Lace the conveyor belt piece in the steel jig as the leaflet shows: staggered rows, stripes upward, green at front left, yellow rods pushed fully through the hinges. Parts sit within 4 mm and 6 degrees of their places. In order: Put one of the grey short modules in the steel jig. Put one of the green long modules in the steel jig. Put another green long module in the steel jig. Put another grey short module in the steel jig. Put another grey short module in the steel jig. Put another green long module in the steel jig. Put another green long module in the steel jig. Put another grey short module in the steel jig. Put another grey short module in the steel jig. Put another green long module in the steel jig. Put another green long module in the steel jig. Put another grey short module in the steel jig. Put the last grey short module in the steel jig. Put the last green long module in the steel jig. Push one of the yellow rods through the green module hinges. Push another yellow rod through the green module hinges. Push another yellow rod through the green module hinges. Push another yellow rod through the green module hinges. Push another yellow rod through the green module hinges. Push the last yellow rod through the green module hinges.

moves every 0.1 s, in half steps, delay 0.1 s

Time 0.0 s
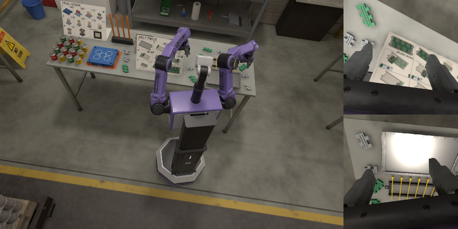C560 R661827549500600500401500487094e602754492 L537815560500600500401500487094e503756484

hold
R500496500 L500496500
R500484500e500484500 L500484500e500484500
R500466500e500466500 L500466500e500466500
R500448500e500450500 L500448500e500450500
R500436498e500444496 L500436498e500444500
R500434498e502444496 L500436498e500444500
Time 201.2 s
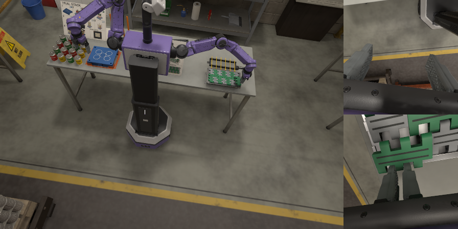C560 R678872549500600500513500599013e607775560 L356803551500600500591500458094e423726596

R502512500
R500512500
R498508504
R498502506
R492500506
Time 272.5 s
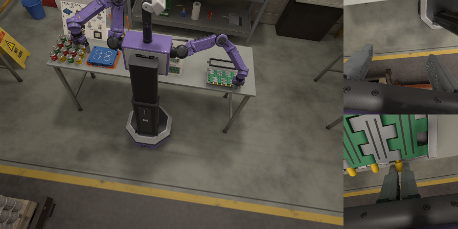C560 R662879536500600500599500487010e605768561 L356803551500600500591500458094e423726596

R500500502
hold
hold
R500500500500502500510
hold
hold
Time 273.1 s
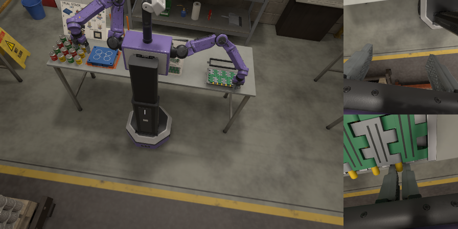C560 R663879537500600500599500486020e605768561 L356803551500600500591500458094e423726596

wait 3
R500478500
R500454502
R496422506
R492404516
R480400536
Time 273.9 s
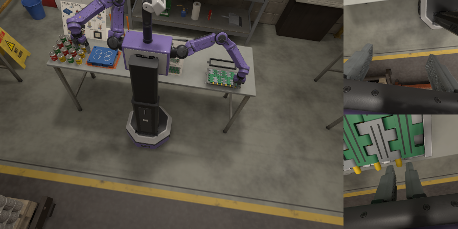C560 R663873537500600500599500486020e603764562 L356802551500600500591500458094e423726596

R468404558500498502540
R460414578500498502540
R454420588500498502540
R452424592500500502539
R452426592
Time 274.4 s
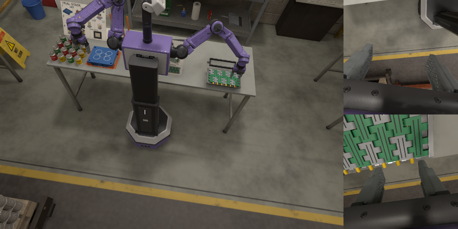C560 R656854549500600500599500487063e592750572 L356803551500600500591500458094e423726596

R454428588
R458434580
R466446566
R474462550
R484478530
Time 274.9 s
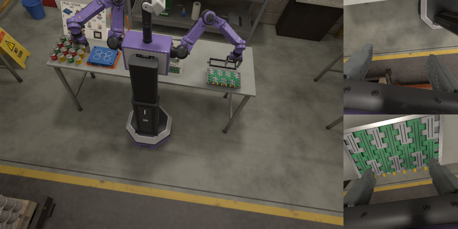C560 R647839566500600500599500487094e577740581 L356803551500600500591500458094e423726596

hold
hold
hold
hold
hold
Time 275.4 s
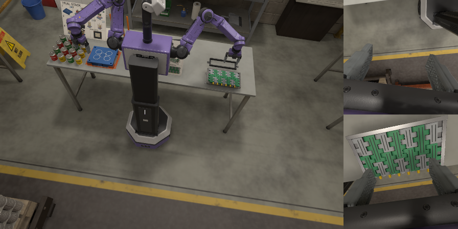C560 R645836570499600500599500487094e574739582 L356803551500600500591500458094e423726596

hold
hold
hold
hold
hold
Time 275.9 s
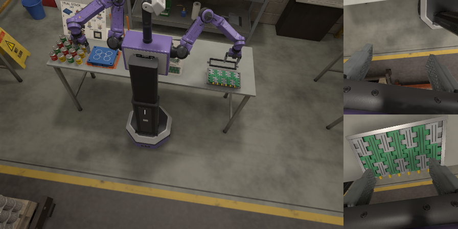C560 R645836570499600500599501487094e574739582 L356803551500600500591500458094e423726596

hold
hold
hold
hold
hold
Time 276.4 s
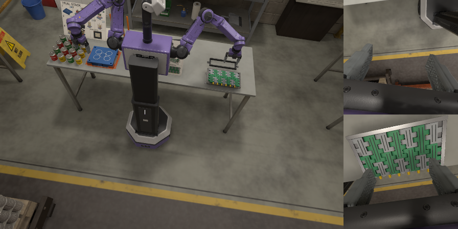C560 R645836570499600500599501487094e574739582 L356803551500600500591500458094e423726596

done
